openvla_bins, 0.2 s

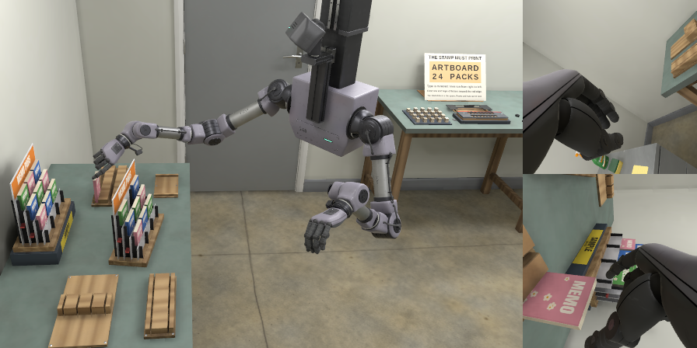R -651 -17 2053, -82 55 17, 9 41 -91, 57, tips 14 -3 124, 25 95 126, 5 43 74, -11 40 66, -27 38 59. L 158 223 1563, -27 96 -8, 71 25 66, 14, tips 15 -32 124, 22 -62 125, 5 -61 125, -12 -62 122, -31 -63 110. Base. Camera 1189, 6 -87 -50

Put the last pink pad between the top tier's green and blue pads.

126 138 134 128 128 128 151 128 128 128 128 128 128 128 128 128 128 128 128 128 128 128 128 128 128 128 128 128 39 128 128 128 128 128 128 128 128 128 128 128 128 128 128 128 128 128 128
